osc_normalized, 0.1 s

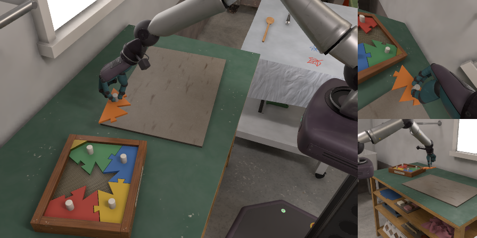R 707 214 937, -1 0 -100, 68 73 0, 9, tips 15 32 124, 23 54 125, 6 59 125, -10 43 56, -22 42 51. Base. Camera 133 796 1610, 36 -63 -69, -84 -53 5

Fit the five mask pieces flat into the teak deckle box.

[-0.028, 0.137, 0.000, 0.002, -0.004, 0.010, 1.00, 0.000, 0.000, 0.000, 0.000, 0.000, 0.000, 0.000, 0.000, 0.000, 0.000, 0.000, 0.000, 0.000, 0.000, 0.000, 0.000, 0.000, 0.000]
